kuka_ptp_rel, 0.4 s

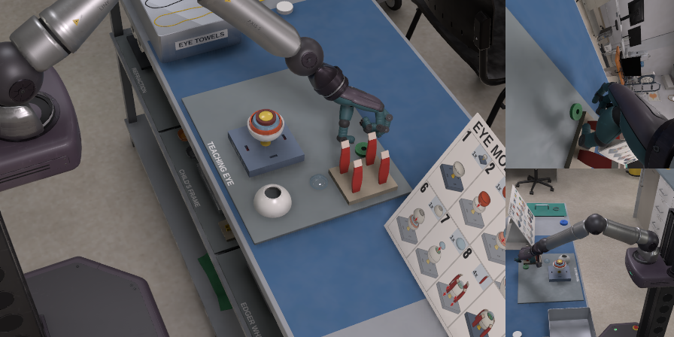R joints -11 66 -35 75 4 8 -2, 708 -196 42, -6 -50 -87, 99 -11 0, 29, tips 16 16 107, 16 78 108, 6 43 74, -10 40 66, -21 39 59. Torso joints 734. Base. Camera 33 -1201 1295, 26 61 -75, 92 -39 -1

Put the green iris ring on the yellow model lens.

PTP_REL {A1 -0.09, A2 3.56, A3 -0.67, A4 -1.45, A5 0.94, A6 -1.13, A7 1.53}
GRIP(28.9)
